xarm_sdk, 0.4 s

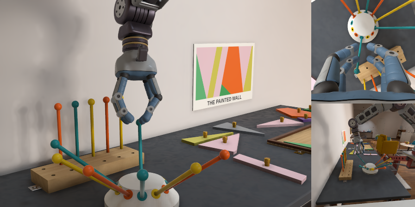R 278 -634 156, 21 26 -94, 88 -46 7, 17, tips 18 -16 146, 18 17 147, -18 17 146, -18 -17 147. Base. Camera 758 -49 326, -67 -72 -18, -74 68 0
arm.set_servo_cartesian([278.0, -634.0, 155.7, 175.9, -19.2, 63.7])
arm.set_gripper_position(115)
arm.move_thumb(18.4, -16.4, 146.4)
arm.move_index(18.4, 16.7, 147.1)
arm.move_middle(-18.4, 16.8, 146.5)
arm.move_ring(-18.4, -16.9, 146.7)
base.move(0.0, 0.0, 0.0)

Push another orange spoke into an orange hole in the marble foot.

arm.set_servo_cartesian([353.1, -677.0, 156.7, 187.4, 7.0, 59.1])
arm.set_gripper_position(116)
arm.move_thumb(18.4, -16.4, 146.7)
arm.move_index(18.4, 16.8, 147.0)
arm.move_middle(-18.4, 16.9, 146.4)
arm.move_ring(-18.4, -16.5, 146.7)
